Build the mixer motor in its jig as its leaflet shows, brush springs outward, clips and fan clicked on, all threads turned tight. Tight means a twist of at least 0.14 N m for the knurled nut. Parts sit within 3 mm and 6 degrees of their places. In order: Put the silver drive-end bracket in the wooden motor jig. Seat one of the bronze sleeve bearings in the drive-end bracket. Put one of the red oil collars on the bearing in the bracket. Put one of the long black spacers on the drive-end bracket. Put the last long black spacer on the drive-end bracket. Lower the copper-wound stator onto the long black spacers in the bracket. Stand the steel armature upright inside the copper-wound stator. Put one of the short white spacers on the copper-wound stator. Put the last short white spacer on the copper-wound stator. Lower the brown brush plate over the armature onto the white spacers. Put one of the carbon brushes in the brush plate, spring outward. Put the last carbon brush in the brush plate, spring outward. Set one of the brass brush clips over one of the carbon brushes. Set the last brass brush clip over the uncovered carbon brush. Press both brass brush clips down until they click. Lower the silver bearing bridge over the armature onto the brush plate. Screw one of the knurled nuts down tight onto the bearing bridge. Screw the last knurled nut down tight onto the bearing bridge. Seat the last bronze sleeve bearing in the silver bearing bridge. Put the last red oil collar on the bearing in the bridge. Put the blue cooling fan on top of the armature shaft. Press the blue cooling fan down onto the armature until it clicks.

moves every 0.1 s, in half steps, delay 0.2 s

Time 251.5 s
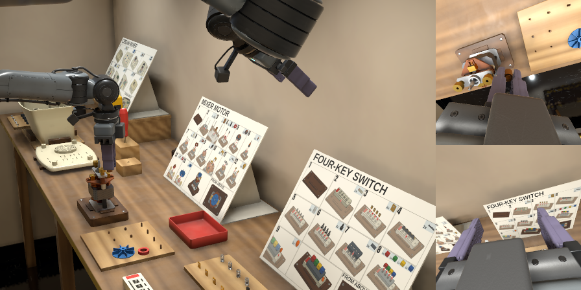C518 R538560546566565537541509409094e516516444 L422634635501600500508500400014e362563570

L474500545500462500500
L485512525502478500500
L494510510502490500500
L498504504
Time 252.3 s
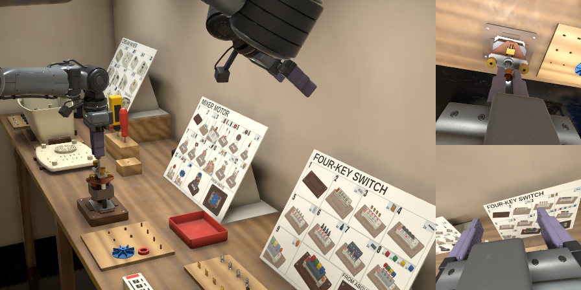C518 R538560546566565536541509409094e516516444 L414633647500600501544500410014e365563573

L500512500
L500516500
L500518500
L500522500
L500526500500498500500
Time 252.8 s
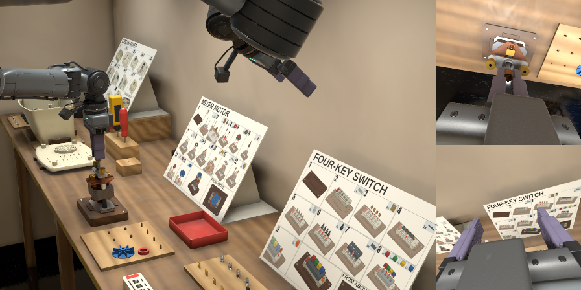C518 R538560546566565536541509409094e516516444 L414635647500600501544500410014e364563574

L500524500
L500518500500500500500
L500514500
L500514498
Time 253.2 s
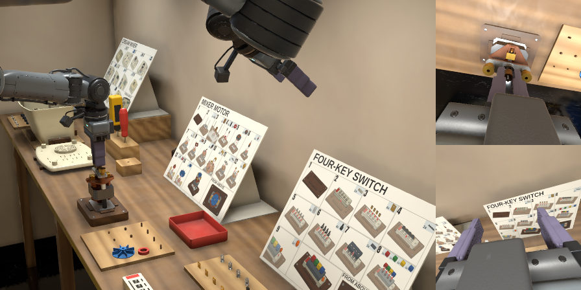C518 R538560546566565536541509409094e516516444 L414641647500600501545500410014e364563576

hold
hold
hold
hold
